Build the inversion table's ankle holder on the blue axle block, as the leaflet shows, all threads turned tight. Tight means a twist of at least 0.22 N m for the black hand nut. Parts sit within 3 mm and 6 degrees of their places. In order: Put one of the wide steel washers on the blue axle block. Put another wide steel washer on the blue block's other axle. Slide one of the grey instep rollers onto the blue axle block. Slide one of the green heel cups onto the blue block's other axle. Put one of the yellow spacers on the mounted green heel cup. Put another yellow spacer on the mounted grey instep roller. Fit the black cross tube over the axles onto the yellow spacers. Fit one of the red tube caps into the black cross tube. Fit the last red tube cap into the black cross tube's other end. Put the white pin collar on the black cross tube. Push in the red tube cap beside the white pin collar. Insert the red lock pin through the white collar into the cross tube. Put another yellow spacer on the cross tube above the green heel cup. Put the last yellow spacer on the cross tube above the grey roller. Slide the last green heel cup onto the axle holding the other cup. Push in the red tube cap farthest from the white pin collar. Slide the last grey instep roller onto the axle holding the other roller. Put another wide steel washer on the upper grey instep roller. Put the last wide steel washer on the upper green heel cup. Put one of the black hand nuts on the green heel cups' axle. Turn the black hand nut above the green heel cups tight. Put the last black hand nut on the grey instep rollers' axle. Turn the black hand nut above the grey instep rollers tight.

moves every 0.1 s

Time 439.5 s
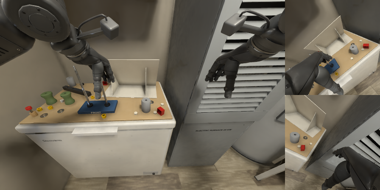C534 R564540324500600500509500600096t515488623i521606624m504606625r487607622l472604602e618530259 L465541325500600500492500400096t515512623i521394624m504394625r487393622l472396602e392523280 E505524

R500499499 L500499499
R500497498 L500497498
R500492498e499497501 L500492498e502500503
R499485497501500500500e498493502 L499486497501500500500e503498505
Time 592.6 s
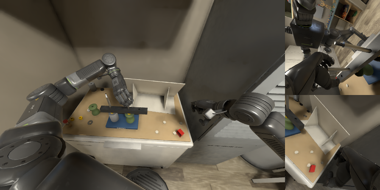C544 R566602316500600500483500599026t516518607i517575608m506543574r490540566l479539560e622585241 L480595340553584495497508600051t515486624i521420625m504421626r487420622l472418609e401571319 E523544

L522461508500484499500e504487506
L516468510500486500500
L510478508500489500500
L506487504501493500500
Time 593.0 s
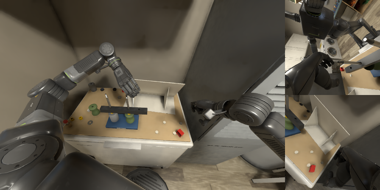C544 R566602316500600500483500599026t516518607i517575608m506543574r490540566l479539560e622585241 L486584344553585505478508597051t515486624i521420625m504421626r487420622l472418609e403567321 E523544

hold
L501497499
L500499499
hold
Li500499500m500501499
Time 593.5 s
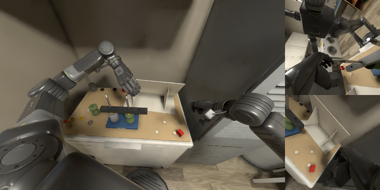C544 R566602316500600500483500599026t516518607i517575608m506543574r490540566l479539560e622585241 L486583344553585506477507597051t515486624i521420625m504421626r487420622l472418609e403567321 E523544

Lt500506501i499492502m500511495r500506498l500501500
Lt500515501i497483501m501526480r501523488l503517498
Lt500522499i495479499m502532462r502535468l506538483
Lt500520498i496483497m502522458r503532455l506540461
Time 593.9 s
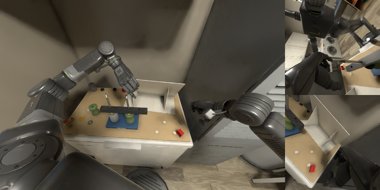C544 R566602316500600500483500599026t516518607i517575608m506543574r490540566l479539560e622585241 L486583344553585506477507597060t515500625i518403626m505447604r488445608l475439606e403567321 E523544

Lm501509471r502515459l504522456
Li499497499m500501489l501506472
Lm500501496l500499488
hold
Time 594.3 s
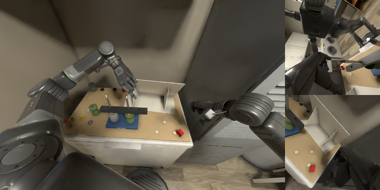C544 R566602316500600500483500599026t516518607i517575608m506543574r490540566l479539560e622585241 L486583344553585506477507597072t515512623i515395624m506456576r490460567l479462562e403567321 E523544

L501498503500498500500t500490501i500505501r500500499l500499497
L503495510500495500500t500484502i500511502
L505492520500491500500t500484501i500511501
L507490529501486500500t500488500i500513500
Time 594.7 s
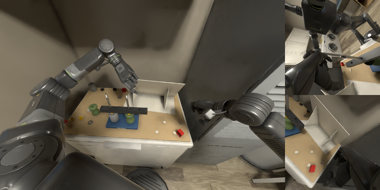C544 R566602316500600500483500599026t516518607i517575608m506543574r490540566l479539560e622585241 L487581351552585511468508595050t515496625i515407626m506457575r490460566l479461560e404567323 E523544

L509488536501483501500t500489500i500511500
L510487539501482501500t500494500i500512500
L510487540501482501500t500494500i500505500
L510487540501481501500i500504500e514490509
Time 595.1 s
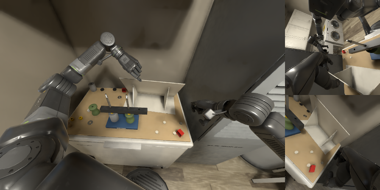C544 R566602316500600500483500599026t516518607i517575608m506543574r490540566l479539560e622585241 L491576369546585524445506583035t515487625i515418625m506457575r490460566l479461560e410565326 E523544

L510486540501481501500t500496500i500504500m500500499e516488510
L510487540501481501500t501487498i501514498m500500497r500500498l500500498e518489510
L508491539501481501500t500499500i500503500m500499500r500499500l501500500e516490508
L503498538502481501500t499503500i499497500m500500501r500500501
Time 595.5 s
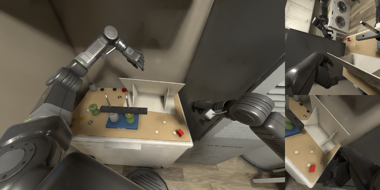C544 R566602316500600500483500599026t516518607i517575608m506543574r490540566l479539560e622585241 L494572386537586536424505565025t516481624i516426625m506456573r490460565l479461559e418560331 E523544

L496510534502482501500t499507501i499493501r500500501l500500501
L488523530501482501500
L480535526500483501500
L476541521501485501500
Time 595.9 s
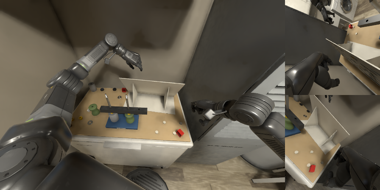C544 R566602316500600500483500599026t516518607i517575608m506543574r490540566l479539560e622585241 L488584399525586544410503544032t515486625i515421626m506457574r490460566l478461560e417562330 E523544

L475543517501487501500
L475544516501487501500
L476543516500486500500e488512492
L476543516500486500500
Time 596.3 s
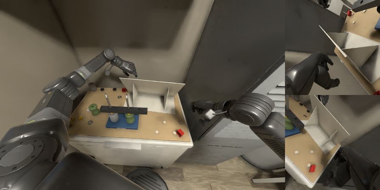C544 R566602316500600500483500599026t516518607i517575608m506543574r490540566l479539560e622585241 L478600406517586548404503528032t515486625i515421626m506457574r490460566l478461560e412569326 E523544

L475543517500487501500
L476543517501487501500
L476543517500487501500
L476543516500487501500
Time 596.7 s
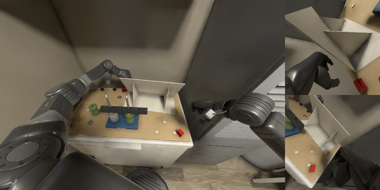C544 R566602316500600500483500599026t516518607i517575608m506543574r490540566l479539560e622585241 L466621415505587550400502507032t515486625i515421626m506457574r490460566l478461560e411575324 E523544

L477542516500487501500
L478539515501488501500
L482532513501490501500
L487523509500492501500
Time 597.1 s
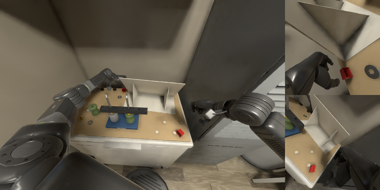C544 R566602316500600500483500599026t516518607i517575608m506543574r490540566l479539560e622585241 L457637421496587550400500491032t515486625i515421626m506457574r490460566l478461560e415581324 E523544

L492513505500495501500
L497504501
hold
hold
hold
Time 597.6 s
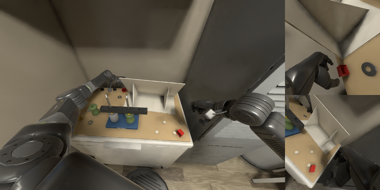C544 R566602316500600500483500599026t516518607i517575608m506543574r490540566l479539560e622585241 L455640422494587550401500488032t515486625i515421626m506457574r490460566l478461560e417582325 E523544

hold
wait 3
L499506496500499500500
L497515494500498500500e498504497
L497520495
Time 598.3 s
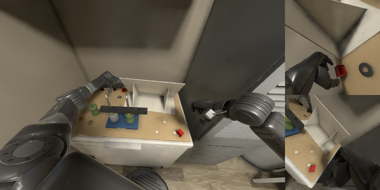C544 R566602316500600500483500599026t516518607i517575608m506543574r490540566l479539560e622585241 L455643421493587549401500486032t515486625i515421626m506457574r490460566l478461560e416583324 E523544

L499518497500499500500
L501511498
hold
hold
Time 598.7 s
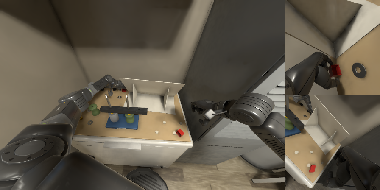C544 R566602316500600500483500599026t516518607i517575608m506543574r490540566l479539560e622585241 L454649421493587549401500486032t515486625i515421626m506457574r490460566l478461560e418586324 E523544

hold
L500499499t500493500i500506500
Lt500488500i500511500
Lt500495499i500504499
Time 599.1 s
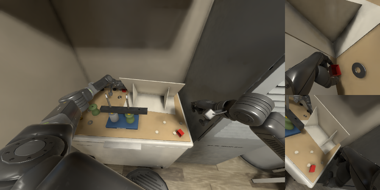C544 R566602316500600500483500599026t516518607i517575608m506543574r490540566l479539560e622585241 L454649421493587549401500486024t515480625i515426626m506457574r490460566l478461560e418586324 E523544

Lt501490498i501508498m500500498r500500498l501500498
Lt500498499i500505499m500499500r499500500l501500500
Lt501493499i501510499m500500498r500500498l500500499
Lt501488498i501514498m500500497r500500497l500500497
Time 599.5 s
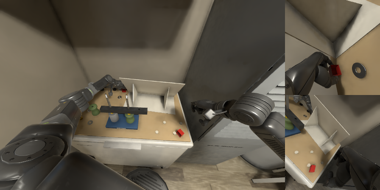C544 R566602316500600500483500599026t516518607i517575608m506543574r490540566l479539560e622585241 L454649421493587549401500486019t515478624i515430625m506457573r490460565l479461559e418586324 E523544

Lt501486497i502514497l501500497
Lt501485497m500500497r500500497
Li502514497m500500497r500500497l501499498
Lm500500497l500500498
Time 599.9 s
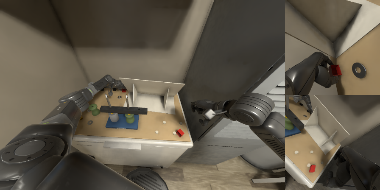C544 R566602316500600500483500599026t516518607i517575608m506543574r490540566l479539560e622585241 L454649421493587549401500486018t515477624i516430625m506457569r490460561l479461555e418586324 E523544

Lm500500497r500500497l500500498
Lm500500497r500499497l500500498
L501494499
L500488499m500500497l500499498
L497483497500497500500
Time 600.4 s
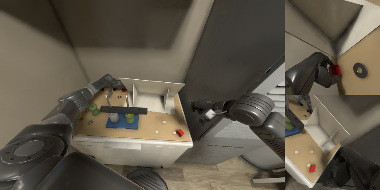C544 R566602316500600500483500599026t516518607i517575608m506543574r490540566l479539560e622585241 L454647421493587549401500486018t515477624i516430626m506457565r490459558l479460552e417585324 E523544

L492483494500492500500m500499498r500499499l500499499
L487487492500487500500
L483493490500484500500
L482496489501481500500m500499500r499499499l500499499
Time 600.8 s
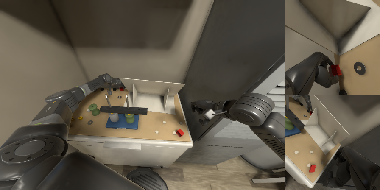C544 R566602316500600500483500599026t516518607i517575608m506543574r490540566l479539560e622585241 L449642418484587547405499469019t515477624i516430626m506456563r490458557l478459551e407581320 E523544

L482498489501481500500
L482498489500481499500
L481498489499481499500e485489492
L481498489500481500500
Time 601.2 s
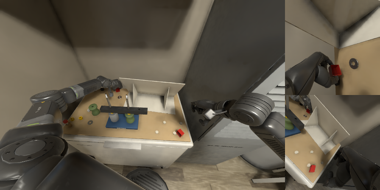C544 R566602316500600500483500599026t516518607i517575608m506543574r490540566l479539560e622585241 L440642414472587541417500445019t515477624i516430626m506455563r490458556l478458551e400576316 E523544

L482497489500481500500
L482497489500480500500
L481497490500480500500
L481497491500481500500
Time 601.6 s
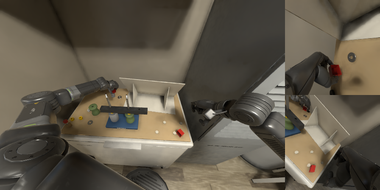C544 R566602316500600500483500599026t516518607i517575608m506543574r490540566l479539560e622585241 L432641410462587532435500424019t515477624i516430626m506455563r490458556l478458551e396576313 E523544

L480497490500481500500
L481497490500481500500
L481497490501481500500
L481498490500481500500
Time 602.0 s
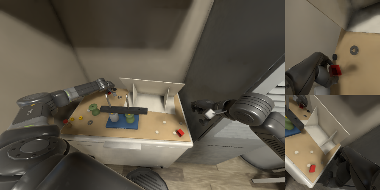C544 R566602316500600500483500599026t516518607i517575608m506543574r490540566l479539560e622585241 L423641406455587521459500409019t515477624i516430626m506455563r490458556l478458551e394576311 E523544

L481498490500481500500
L481497490500481501500
L480497490500481501500
L480497490500481500500
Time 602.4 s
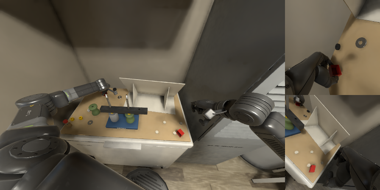C544 R566602316500600500483500599026t516518607i517575608m506543574r490540566l479539560e622585241 L415640401450587508485500401019t515477624i516430626m506455563r490458556l478458551e393576310 E523544

L480498490500481500500
L480498490500481501500
L481497490500481501500
L481499490500482500500
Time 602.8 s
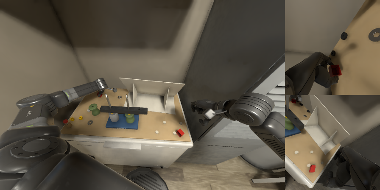C544 R566602316500600500483500599026t516518607i517575608m506543574r490540566l479539560e622585241 L406640397450586494513500401019t515477624i516430626m506455563r490458556l478458551e394577310 E523544

L482503491500483500500
L486509493500487500500e505502505
L493515496500493500500
L498513498
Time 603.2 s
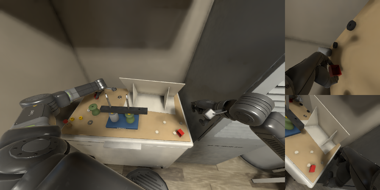C544 R566602316500600500483500599026t516518607i517575608m506543574r490540566l479539560e622585241 L400644394453587485531500405019t515477624i516430626m506455563r490458556l478458551e395578311 E523544

L500507498
L500500499500500501500
L501498499
hold
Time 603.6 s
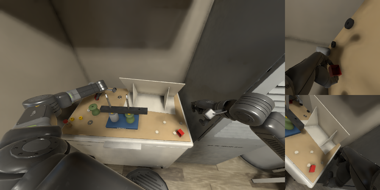C544 R566602316500600500483500599026t516518607i517575608m506543574r490540566l479539560e622585241 L400646394452586484531500405019t515477624i516430626m506455563r490458556l478458551e396579311 E523544

L501500499
L501502499
L500503499
L500503498
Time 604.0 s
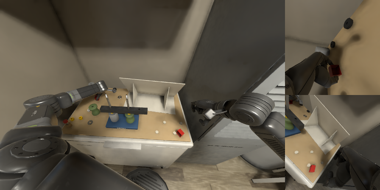C544 R566602316500600500483500599026t516518607i517575608m506543574r490540566l479539560e622585241 L400647394452586484531500405019t515477624i516430626m506455563r490458556l478458551e396579311 E523544

L500502498
L501502499
L501501499500499500500
hold
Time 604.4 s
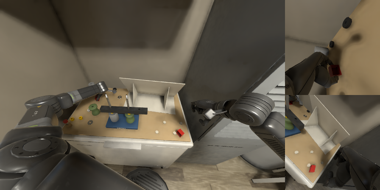C544 R566602316500600500483500599026t516518607i517575608m506543574r490540566l479539560e622585241 L400649394452586484531500405019t515477624i516430626m506455563r490458556l478458551e397580312 E523544

hold
hold
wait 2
Le500509495
Le501516492
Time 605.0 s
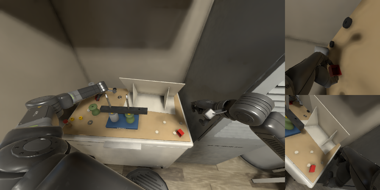C544 R566602316500600500483500599026t516518607i517575608m506543574r490540566l479539560e622585241 L400649394452586484532500405019t515477624i516430626m506455563r490458556l478458551e397581311 E523544

Le503519492
Le504518493
Le505519493
Le506519493
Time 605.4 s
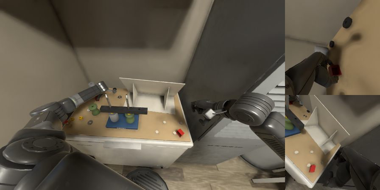C544 R566602316500600500483500599026t516518607i517575608m506543574r490540566l479539560e622585241 L400649394452586484532500405019t515477624i516430626m506455563r490458556l478458551e398589308 E523544

Le508520492
Le509520493
Le511521493
Le512521493
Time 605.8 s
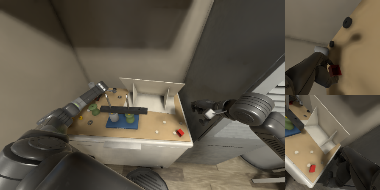C544 R566602316500600500483500599026t516518607i517575608m506543574r490540566l479539560e622585241 L400649394452586484532500405019t515477624i516430626m506455563r490458556l478458551e402598305 E523544

Le514521493
Le512516495
hold
hold
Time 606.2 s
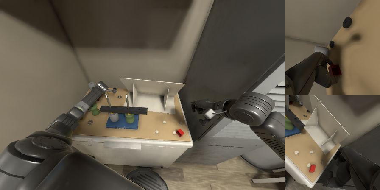C544 R566602316500600500483500599026t516518607i517575608m506543574r490540566l479539560e622585241 L400649394452586484532500405019t515477624i516430626m506455563r490458556l478458551e406604303 E523544

Lt502488498r500499500
Lt500494499i500506499
Lt500501500i500499500r500501500
Lr500501500
Lt500502500i500498500
Lt500502500i500498500
